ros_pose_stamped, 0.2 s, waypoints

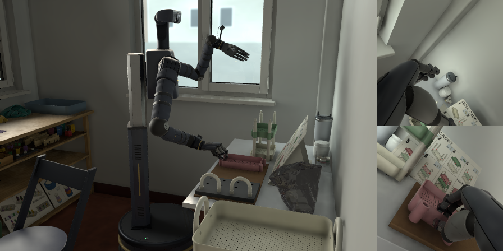R 359 -275 33, 54 -26 -80, 72 -35 60, 0, tips 17 44 121, 21 58 123, 4 58 122, -10 40 66, -21 39 60. L 539 116 584, 38 -86 -33, -84 -47 25, 96, tips 15 12 123, 21 -106 124, 4 -106 125, -13 -107 122, -28 -104 102. Base. Camera -30 -2039 690, 11 96 -25, 99 -11 0
right_pose: {position: {x: 0.3593, y: -0.2753, z: 0.0334}, orientation: {x: 0.804, y: 0.504, z: 0.168, w: 0.267}}
right_gripper: {position: 0.0000}
right_thumb: {thumb_x: 0.0171, thumb_y: 0.0438, thumb_z: 0.1213}
right_index: {index_x: 0.0213, index_y: 0.0584, index_z: 0.1230}
right_middle: {middle_x: 0.0036, middle_y: 0.0581, middle_z: 0.1218}
right_ring: {ring_x: -0.0095, ring_y: 0.0403, ring_z: 0.0662}
right_little: {little_x: -0.0209, little_y: 0.0391, little_z: 0.0597}
left_pose: {position: {x: 0.5394, y: 0.1156, z: 0.5837}, orientation: {x: 0.737, y: -0.348, z: 0.439, w: 0.379}}
left_gripper: {position: 0.0960}
left_thumb: {thumb_x: 0.0150, thumb_y: 0.0120, thumb_z: 0.1231}
left_index: {index_x: 0.0211, index_y: -0.1056, index_z: 0.1242}
left_middle: {middle_x: 0.0040, middle_y: -0.1062, middle_z: 0.1253}
left_ring: {ring_x: -0.0126, ring_y: -0.1069, ring_z: 0.1215}
left_little: {little_x: -0.0282, little_y: -0.1044, little_z: 0.1022}
base: {forward: 0.0000, left: 0.0000, turn_left: 0.000}

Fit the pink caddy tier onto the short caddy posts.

right_pose: {position: {x: 0.3594, y: -0.2753, z: 0.0363}, orientation: {x: 0.804, y: 0.503, z: 0.168, w: 0.268}}
right_thumb: {thumb_x: 0.0201, thumb_y: 0.0649, thumb_z: 0.1103}
right_index: {index_x: 0.0205, index_y: 0.0469, index_z: 0.1180}
right_middle: {middle_x: 0.0046, middle_y: 0.0487, middle_z: 0.1170}
right_little: {little_x: -0.0206, little_y: 0.0391, little_z: 0.0598}
left_pose: {position: {x: 0.5392, y: 0.1157, z: 0.5837}, orientation: {x: 0.737, y: -0.348, z: 0.439, w: 0.379}}
base: {forward: 0.0000, left: -0.0002, turn_left: 0.000}
